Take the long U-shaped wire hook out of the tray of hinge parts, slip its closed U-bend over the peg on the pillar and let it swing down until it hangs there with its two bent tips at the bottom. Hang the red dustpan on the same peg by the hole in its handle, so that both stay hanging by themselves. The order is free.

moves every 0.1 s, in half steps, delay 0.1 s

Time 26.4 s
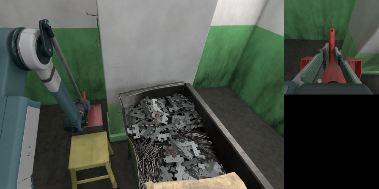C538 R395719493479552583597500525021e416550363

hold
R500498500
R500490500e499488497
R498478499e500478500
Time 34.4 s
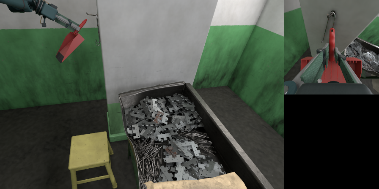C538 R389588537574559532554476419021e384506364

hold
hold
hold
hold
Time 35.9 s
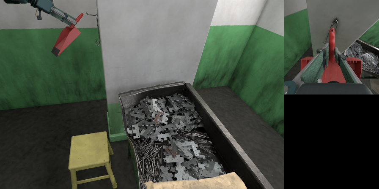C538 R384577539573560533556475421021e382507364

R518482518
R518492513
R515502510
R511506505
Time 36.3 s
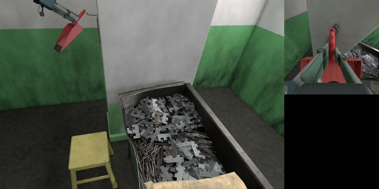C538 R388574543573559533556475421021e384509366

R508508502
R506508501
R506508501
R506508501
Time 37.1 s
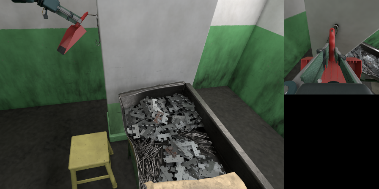C538 R392578544573559534556475421021e385509367

R506506501498500499500
R506508501499500493500
R508512502502502487500
R510516503504502479500
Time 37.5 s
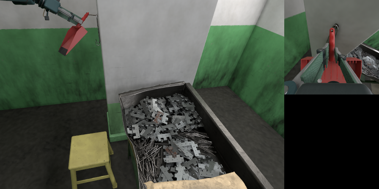C538 R393579545575556535556474421021e385510367

R513520504504502475500
R515520505504502473500
R516518504504502473500
R518518504504502473500
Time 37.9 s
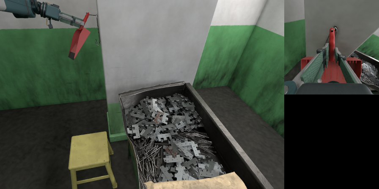C538 R396583545585538537549467419021e382515370

R520516505504502473500
R520514505504502473500
R520512505506502474500
R516510504504500478500
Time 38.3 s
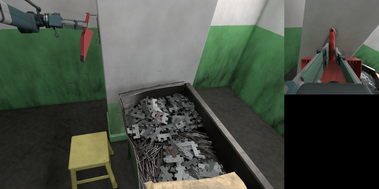C538 R400586546591515538541461418021e380524374

R513506502502500487500
R508504502500500496500
R506502501
R506502501
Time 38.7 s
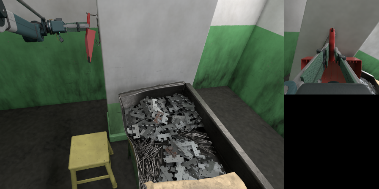C538 R403588547592502539536459416021e380529376

R508502502
R510502503
R510502503
hold
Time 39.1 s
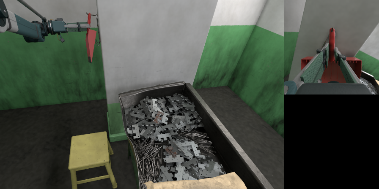C538 R404588548592502539536459416021e381529377

hold
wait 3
R500500500
hold
hold
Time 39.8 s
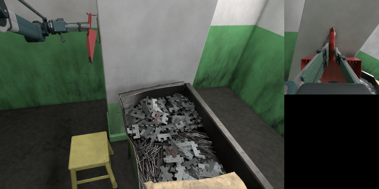C538 R405588548592502539536459416021e381529377

hold
R500500500
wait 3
R500500500500500500522
hold
hold
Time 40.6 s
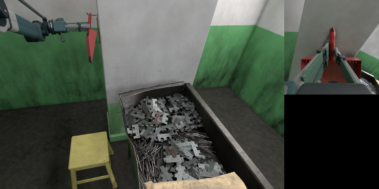C538 R405588548592502539536459416021e381529377

hold
hold
hold
hold
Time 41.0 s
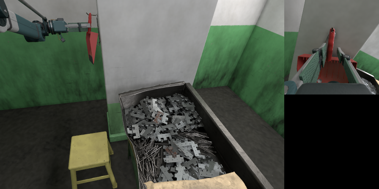C538 R405588548592503539536459416044e381529377

hold
R500500500
R502500501504502500500
R505498503510506503500
R507498504513508504500
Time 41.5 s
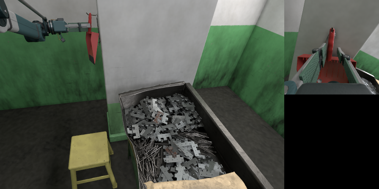C538 R405588548592502538536461415044e381530377

R506496505518508504500
R501498507520506505500
R500502509520504505500
R497504510520500505500
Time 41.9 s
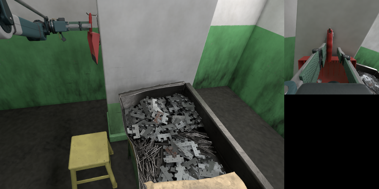C538 R406587549594502533532473409044e381535379

R496504513520498505500
R494502513519496507500
R496504513517494506500
R497502510515496505500
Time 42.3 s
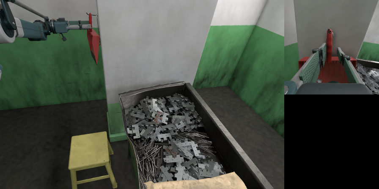C538 R405588552594501534534489407044e381539381

R497502510513496504500
R495502511512494504500
R489500508510494503500
R471492499508496502500
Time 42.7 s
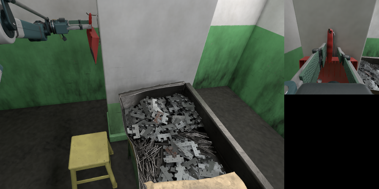C538 R404589554593501537537501407044e381539381

R449488490504498500505
R430486479502498501500
R423488471500500500513
R415490464
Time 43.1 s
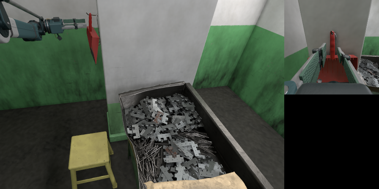C538 R394587553592500539539505408044e376538379

R419494466500500500516
R433494469
R454496480
R479500492
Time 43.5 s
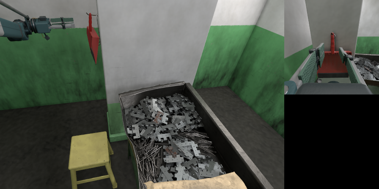C538 R377585545592500540540505408060e368536375

hold
R502502501
hold
hold
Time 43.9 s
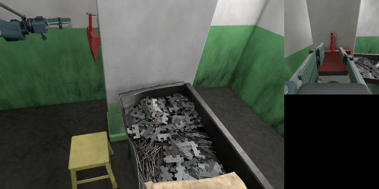C538 R374585544592500540539505408060e367537374

R502500501
hold
hold
hold
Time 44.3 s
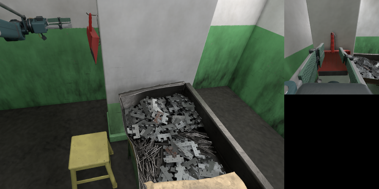C538 R374585544592500539539505408060e367537375

hold
hold
hold
hold
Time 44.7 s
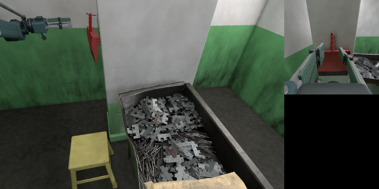C538 R374585544592500539539505408060e367537375

done
